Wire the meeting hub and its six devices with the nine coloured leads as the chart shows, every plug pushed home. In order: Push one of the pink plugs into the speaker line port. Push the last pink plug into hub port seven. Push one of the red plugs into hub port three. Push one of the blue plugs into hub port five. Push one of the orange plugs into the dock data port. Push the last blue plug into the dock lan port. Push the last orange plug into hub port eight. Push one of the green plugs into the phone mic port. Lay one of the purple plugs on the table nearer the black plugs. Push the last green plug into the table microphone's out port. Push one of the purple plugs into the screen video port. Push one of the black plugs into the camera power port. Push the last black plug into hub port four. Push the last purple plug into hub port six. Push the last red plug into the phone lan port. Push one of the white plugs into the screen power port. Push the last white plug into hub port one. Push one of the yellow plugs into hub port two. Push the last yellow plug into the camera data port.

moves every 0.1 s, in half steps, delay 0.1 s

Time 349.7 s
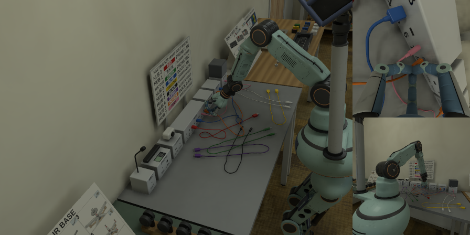C533 R520783688446581521493471595001t500495633i507505631m491508633e584656646

Rt500512491i490493492m513489488
hold
R493500503
R489500504
R488500507
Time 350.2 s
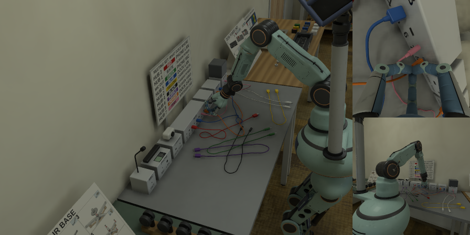C533 R520783688446581521493471595001t500495633i507505631m491508633e584656646

R486500507
R483500506
R483502506
R484500508
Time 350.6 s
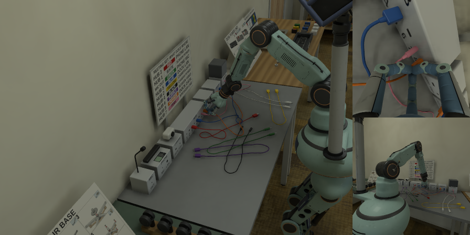C533 R519783689446581521493471595001t500495633i507505631m491508633e584657646

R482502509
R496502501500500500500
hold
hold
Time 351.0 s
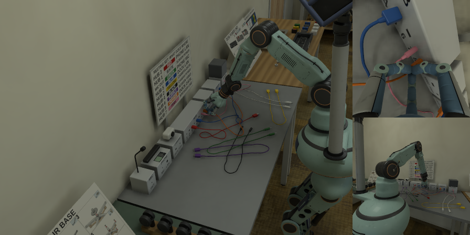C533 R519782689446581521493471595001t500494634i507505631m491507633e584656646

hold
R496502501
hold
hold
R498502501
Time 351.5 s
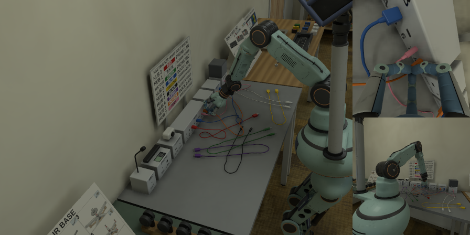C533 R519782689446581521493471595001t500494634i507505631m491507633e584657646

R500502500
R502502499
hold
R500502500500500500500
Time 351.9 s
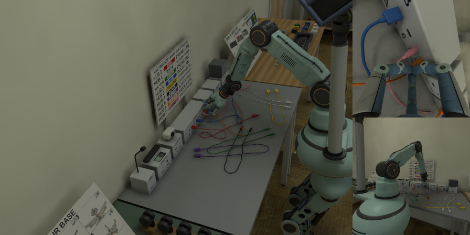C533 R519782689446581521493471595001t500495634i507505631m491508633e584656646

Rt500511492i491494493m512490490
Rt500512491i490493492m513489488
Rt500510492i492494493m511490490
Rt500501495i498498497m504494494
Rt500492499i505502501m497499498
